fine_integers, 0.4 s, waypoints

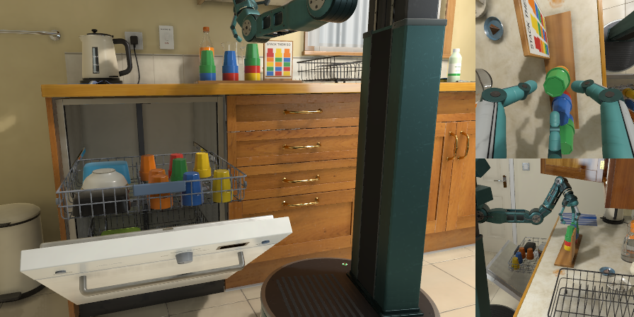R 225 -539 1101, -17 -15 -97, 47 86 -21, 65, tips 0 -42 152, 34 20 152, -36 21 152. Base. Camera 440 983 890, -10 -98 -19, -99 11 -1
22462,-53942,110076,-7541,-29046,2848,6524,0,-4181,15203,3446,1989,15234,-3565,2058,15191,0,0,0

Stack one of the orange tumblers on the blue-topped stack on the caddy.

33507,-45277,105452,-4769,-29538,6484,6912,0,-4319,15196,3674,2144,15221,-3765,2112,15181,2,0,-4
